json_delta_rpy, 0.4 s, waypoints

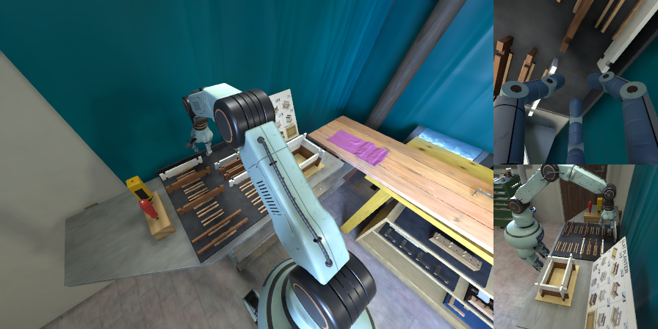R 641 -25 146, 10 0 -99, 99 1 10, 32, tips 0 -24 147, 21 12 147, -20 12 146. Base. Head -36 47. Camera 36 163 691, 55 -40 -73, -59 -81 0

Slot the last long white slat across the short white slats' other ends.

{"arm": {"position": {"x": 70.7, "y": 132.8, "z": -48.8}, "rotation": {"roll": 0.7, "pitch": -2.7, "yaw": -0.3}, "grip": 0.22, "thumb": {"thumb_x": 0.0, "thumb_y": -0.1, "thumb_z": 0.2}, "index": {"index_x": -0.5, "index_y": 0.2, "index_z": 0.0}, "middle": {"middle_x": 0.1, "middle_y": 0.0, "middle_z": 0.3}}, "base": {"forward": -0.2, "left": 0.1, "turn_left": 0.0}}
